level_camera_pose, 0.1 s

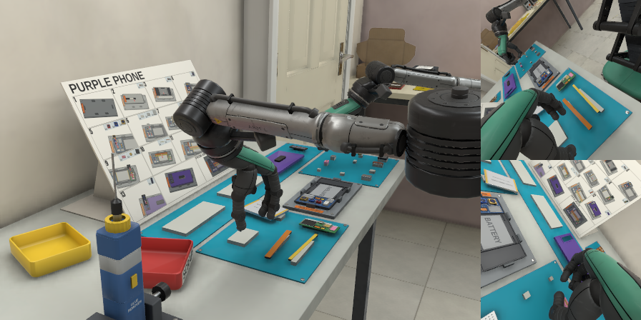R 232 360 1157, 0 100 1, -100 0 -3, 7, tips 18 31 106, 18 63 108, 6 43 74, -10 40 66, -21 39 60. L 26 338 728, 0 100 0, -66 0 -75, 49, tips 15 -15 124, 23 -79 125, 6 -79 125, -10 -40 66, -22 -39 60. Base. Camera 1263, 0 31 95, 100 -1 0
R558590539500600501400500497007t500500500i500500500m500500500r500500500l500500500 L506585432500600500434500425049t500500500i500500500m500500500r500500500l500500500 B500500500

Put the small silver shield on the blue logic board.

R560591550500600501401500514007t500500501 Li500499500l501500500
